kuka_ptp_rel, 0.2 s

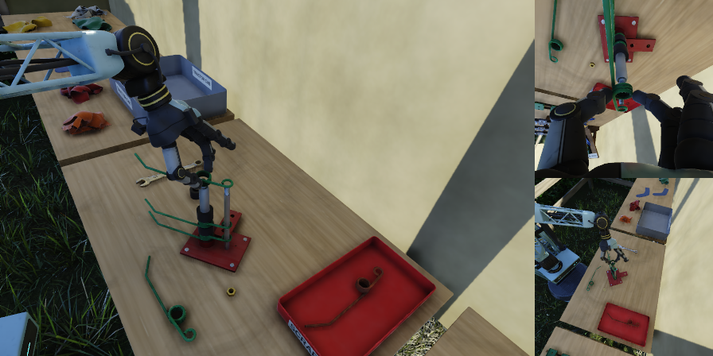R joints 0 7 40 94 -30 72 -4, 614 273 255, 40 -20 -89, 61 79 9, 31, tips 0 -30 175, 30 95 176, 0 24 176, -30 103 173. Torso joints 200. Base. Camera 534 -294 716, 30 71 -64, 94 -33 9

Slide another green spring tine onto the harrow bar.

PTP_REL {A1 -0.17, A2 0.23, A3 -0.19, A4 1.72, A5 -0.46, A6 -1.64, A7 1.02}
GRIP(16.4)
